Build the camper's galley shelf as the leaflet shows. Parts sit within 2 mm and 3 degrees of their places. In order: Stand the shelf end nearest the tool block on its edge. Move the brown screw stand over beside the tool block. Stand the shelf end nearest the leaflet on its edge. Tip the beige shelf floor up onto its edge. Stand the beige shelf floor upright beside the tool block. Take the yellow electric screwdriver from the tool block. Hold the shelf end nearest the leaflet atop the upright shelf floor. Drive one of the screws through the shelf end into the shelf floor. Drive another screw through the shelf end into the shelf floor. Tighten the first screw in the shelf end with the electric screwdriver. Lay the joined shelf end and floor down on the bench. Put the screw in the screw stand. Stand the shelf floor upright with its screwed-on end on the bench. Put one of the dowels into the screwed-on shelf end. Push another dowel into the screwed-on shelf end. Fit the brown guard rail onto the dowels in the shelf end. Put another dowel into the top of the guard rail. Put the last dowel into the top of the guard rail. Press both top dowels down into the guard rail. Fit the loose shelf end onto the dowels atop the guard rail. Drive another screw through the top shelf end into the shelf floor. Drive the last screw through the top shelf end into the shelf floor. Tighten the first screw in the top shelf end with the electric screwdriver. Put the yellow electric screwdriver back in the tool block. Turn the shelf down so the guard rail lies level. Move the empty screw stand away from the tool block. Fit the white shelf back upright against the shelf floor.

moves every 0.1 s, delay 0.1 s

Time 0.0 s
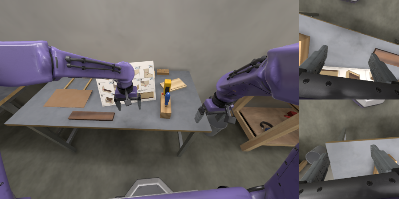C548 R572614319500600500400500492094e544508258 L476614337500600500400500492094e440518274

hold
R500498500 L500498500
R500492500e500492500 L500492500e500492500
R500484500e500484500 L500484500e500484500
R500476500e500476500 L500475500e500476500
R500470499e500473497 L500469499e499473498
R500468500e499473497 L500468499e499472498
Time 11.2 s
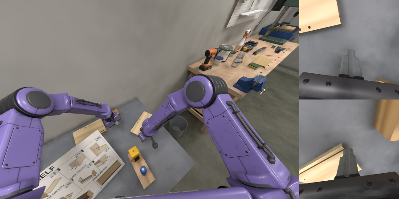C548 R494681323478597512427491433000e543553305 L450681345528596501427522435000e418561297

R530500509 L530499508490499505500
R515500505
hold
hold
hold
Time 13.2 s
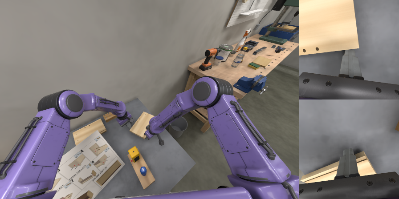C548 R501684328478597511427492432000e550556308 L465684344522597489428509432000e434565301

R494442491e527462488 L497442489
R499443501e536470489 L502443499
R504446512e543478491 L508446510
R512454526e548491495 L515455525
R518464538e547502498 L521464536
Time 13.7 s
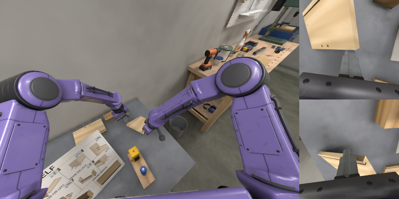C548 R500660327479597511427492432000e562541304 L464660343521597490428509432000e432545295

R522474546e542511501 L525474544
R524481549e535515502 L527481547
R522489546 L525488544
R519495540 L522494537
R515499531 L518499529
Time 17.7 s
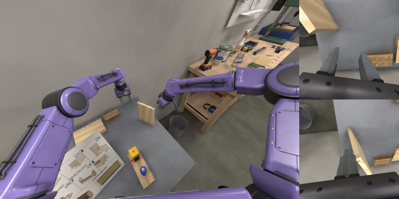C548 R520637352478597512428492432000e589543299 L461647373511599489405507468047e440564302

L476520499504523504512
L476520499504523503500
L477519499504523503511e487503499
L476519499504523503500
L477519499504523504512
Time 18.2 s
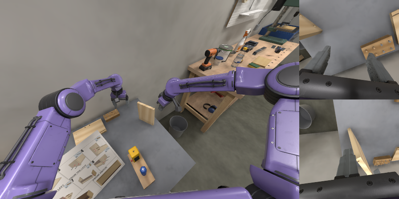C548 R520637352478597512428492432000e589543299 L451656372503600492400503503082e436565302

L476519499504523504500
L477519499504523504500
L477519499504523503500
R500500500 L477519499504523503500
L477519500505523503500
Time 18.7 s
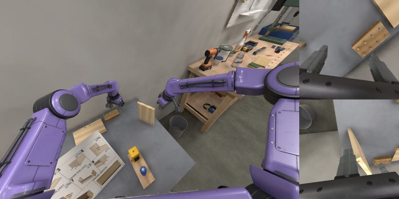C548 R520637352478597512428492432000e589544299 L441664372496600498407497537094e431567301

L477519500505523504500
L477519500505524504500
L477519499504523504500
L477519499504523503500
L478518499504522503500
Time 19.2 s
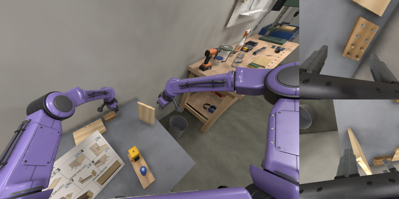C548 R520637352478597512428492432000e589544300 L431673372492599507426489567094e425569301

L485512500503515502500
hold
hold
L500500500
hold
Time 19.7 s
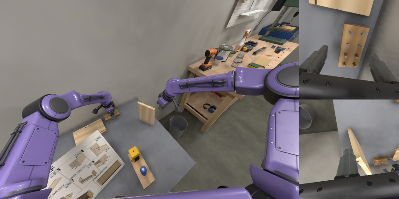C548 R520637352478597512428492432000e589544300 L425678372491599513442485580094e422571300

L500502500500500500500
L499509500
L499518500500500501500
L499522500
L500520501
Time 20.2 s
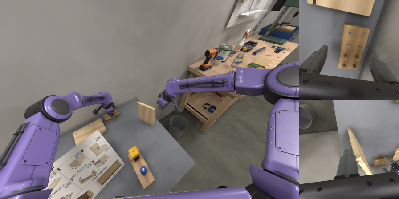C548 R520637352478597512428492432000e589544300 L425680372491599512442485580094e422573300

L500517501
L500515500
L501511498
L502507496
L504505494498500499500
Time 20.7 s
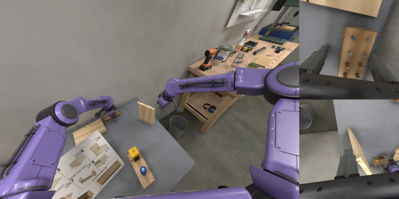C548 R520637352478597512428492432000e589544300 L425688372490599512442484580094e424580301

L505503493496501497500
L506503493494500495500
L505503493493500495500
L505503493493500495500
L504502494493500495500
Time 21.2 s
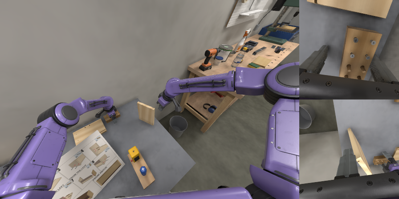C548 R520637352478597512428492432000e589544300 L427689369495600507441491580094e423582300

L503501496495500496500
hold
hold
L500500499500500500470
hold
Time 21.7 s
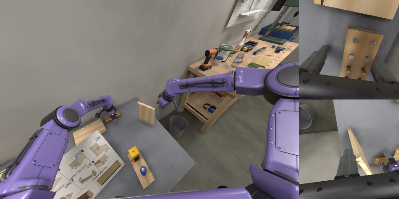C548 R520637352478597512428492432000e589544300 L428690368500600500441500581094e423586300

hold
hold
hold
hold
L500500500500500500460
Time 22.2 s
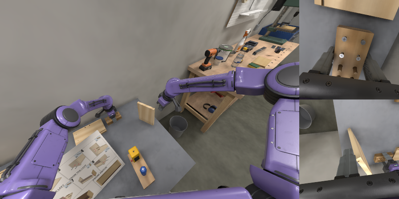C548 R520637352478597512428492432000e589544300 L428690368499600500441500581064e423586300

L500500500500500500460
L500500500500500500460
L500500500500500500490
L500500500500500500490
L500500500500500500490
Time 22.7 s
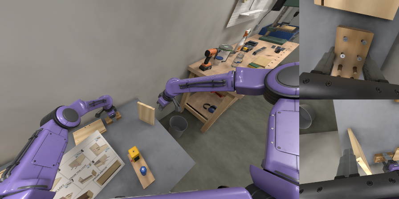C548 R520637352478597512428492432000e589544300 L428690368499600500441500581060e423586300

hold
hold
hold
hold
L500485500
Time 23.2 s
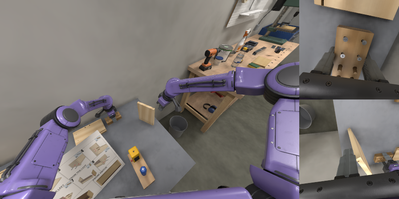C548 R520637352478597512428492432000e589544300 L428690368499600500441500581060e423586300

L504473498500502500500
Re499500500 L518472487500508500500e490462499
L536484472499515500500
L549494461499521500500
L554497458500524500500
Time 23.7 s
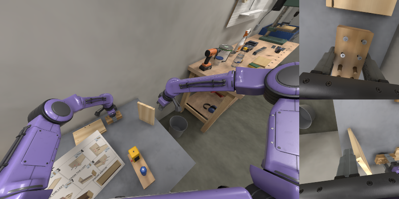C548 R520637352478597512428492432000e589543299 L433683364499600500448499585060e421575300

L554498458500524499500
L553498458500524499500
L553499458499524500500
L553499458499524500500
L553499458499523500500e528486501
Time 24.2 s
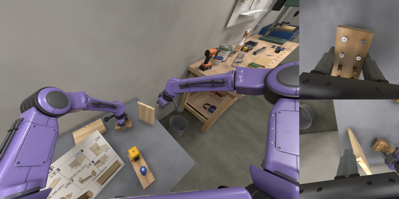C548 R520637352478597512428492432000e589543299 L456682346500600501481499598060e428562300

L553499458500523500500e530488500
L554498458500523500500
L554499458500524500500
L553498458500524500500
L554499458500524500500
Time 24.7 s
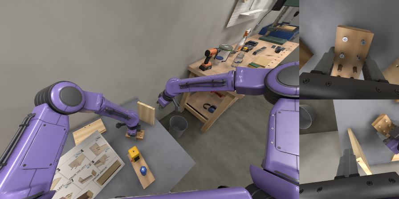C548 R520637352478597512428492432000e589543299 L479682328499600501516499599060e442557300

L553499458500524500500e536499495
L553499457499524499500e527505497
L553499457499523499500e517515501
L553499458500523500500e511522503
L553499459500523500500e510530504
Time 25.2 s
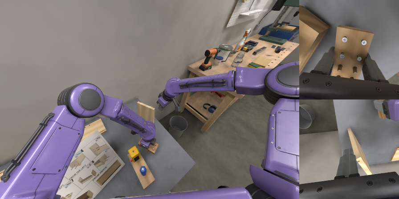C548 R520637352478597512428492432000e589543299 L502682310500600500550500586060e456557299

L554499459500524499500e509538504
L554498459500524499500e511540502
L551498461500522499500e514542500
L535498473501515499500e511531498
L518499486
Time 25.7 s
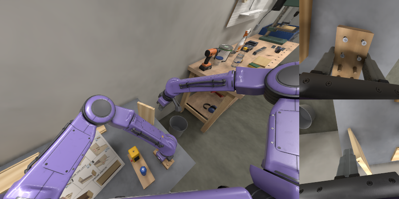C548 R520637352478597512428492432000e589543299 L525681292500600500577500564060e461573300

hold
hold
hold
L500508499499500501500e498512500
L500517499e495523500
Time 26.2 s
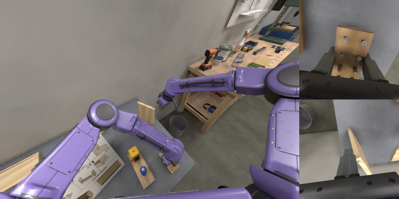C548 R520636352478597512428492432000e589543299 L530681288501600501581499558060e463577299

L499521499e496530499
L499519500e494524499
L499514500e497520498
L500511499e498517498
L500507499
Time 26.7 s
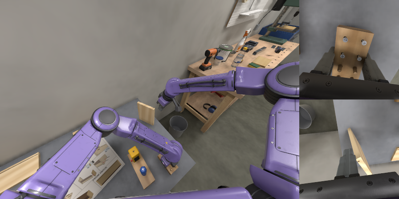C548 R520637352478597512428492432000e589543299 L530689288500600500581500558060e461587299

hold
hold
hold
L499502500500500500523
hold
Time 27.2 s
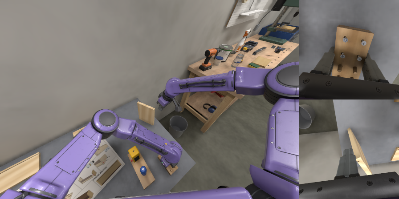C548 R520637352478597512428492432000e589543300 L530690288500600500581500558060e460589299

hold
hold
L500495500
L500486500
L500473501
